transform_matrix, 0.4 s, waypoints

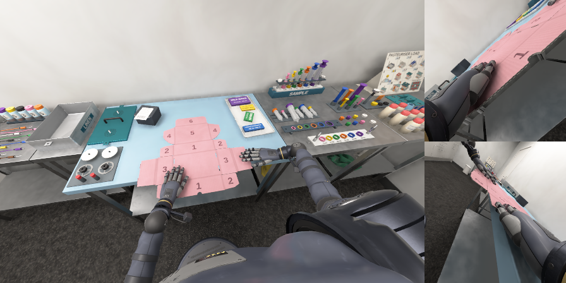R 431 -387 809, 16 36 -92, 35 85 40, 30, tips 55 104 74, 27 144 97, 4 154 101, -18 145 97, -40 123 85. L 434 39 810, 37 -16 -92, -84 36 -40, 29, tips 56 -104 74, 27 -143 97, 5 -153 102, -17 -144 98, -40 -123 85. Base. Head -19 50. Camera 121 -24 1493, 61 -21 -76, -33 -94 0
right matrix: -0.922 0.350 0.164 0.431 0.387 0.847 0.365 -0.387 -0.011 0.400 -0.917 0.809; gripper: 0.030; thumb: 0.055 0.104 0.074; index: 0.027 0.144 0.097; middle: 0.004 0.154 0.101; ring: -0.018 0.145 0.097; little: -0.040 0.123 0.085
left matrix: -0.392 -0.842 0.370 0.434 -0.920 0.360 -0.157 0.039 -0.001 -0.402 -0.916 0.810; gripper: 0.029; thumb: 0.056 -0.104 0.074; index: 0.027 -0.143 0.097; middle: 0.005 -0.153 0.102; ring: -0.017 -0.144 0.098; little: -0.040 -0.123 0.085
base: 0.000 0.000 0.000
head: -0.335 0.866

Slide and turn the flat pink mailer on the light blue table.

right matrix: -0.920 0.362 0.148 0.430 0.391 0.853 0.347 -0.389 -0.001 0.377 -0.926 0.816; gripper: 0.025; index: 0.027 0.140 0.101; middle: 0.004 0.147 0.109; ring: -0.018 0.142 0.100
left matrix: -0.393 -0.853 0.343 0.432 -0.920 0.364 -0.148 0.039 0.001 -0.374 -0.927 0.815; gripper: 0.025; index: 0.026 -0.140 0.100; middle: 0.005 -0.147 0.108; ring: -0.017 -0.143 0.097
head: -0.333 0.866
